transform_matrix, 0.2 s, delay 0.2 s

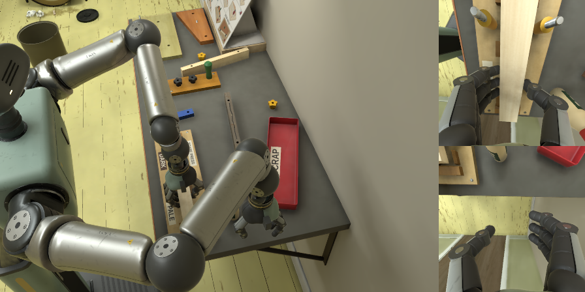R 562 -271 161, 0 2 -100, 100 -1 0, 60, tips 0 -39 145, 23 38 147, 0 38 147, -23 38 147. L 411 -39 67, 0 1 -100, 100 -9 0, 34, tips 0 26 144, 23 -26 146, 0 -26 146, -23 -26 146. Base. Camera 340 -758 1132, 17 63 -76, 95 -31 -5
right matrix: 0.009 1.000 -0.003 0.562 1.000 -0.008 0.020 -0.271 0.020 -0.003 -1.000 0.161; gripper: 0.060; thumb: 0.000 -0.039 0.145; index: 0.023 0.038 0.147; middle: 0.000 0.038 0.147; ring: -0.023 0.038 0.147
left matrix: 0.094 0.996 0.004 0.411 0.996 -0.094 0.007 -0.039 0.008 0.003 -1.000 0.067; gripper: 0.034; thumb: 0.000 0.026 0.144; index: 0.023 -0.026 0.146; middle: 0.000 -0.026 0.146; ring: -0.023 -0.026 0.146
base: 0.000 0.000 0.000

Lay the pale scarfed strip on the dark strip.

right matrix: 0.009 1.000 -0.003 0.562 1.000 -0.008 0.018 -0.270 0.018 -0.003 -1.000 0.161; thumb: 0.000 -0.040 0.145
left matrix: 0.102 0.995 0.003 0.409 0.995 -0.102 0.008 -0.039 0.008 0.002 -1.000 0.045; gripper: 0.019; thumb: 0.000 0.002 0.135; index: 0.023 -0.010 0.142; middle: 0.000 -0.010 0.142; ring: -0.023 -0.010 0.142
